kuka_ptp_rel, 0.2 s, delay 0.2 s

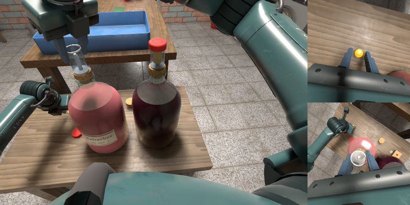R joints 102 11 -75 89 -94 93 45, 475 50 981, 30 20 -93, 55 -83 0, 38. L joints 49 23 -46 67 -138 71 13, 629 197 645, 37 -10 -92, -25 -97 0, 34. Torso joints 238. Base. Camera 104 -25 1165, 64 -21 -74, -32 -95 0

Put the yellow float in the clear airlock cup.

R: PTP_REL {A1 -0.06, A2 0.05, A3 -0.02, A4 0.09, A5 -0.03, A6 -0.03, A7 0.03}
R: GRIP(52.5)
L: PTP_REL {A1 0.07, A2 -0.13, A3 -0.04, A4 -0.22, A5 -0.02, A6 -0.07, A7 -0.04}
L: GRIP(19.3)
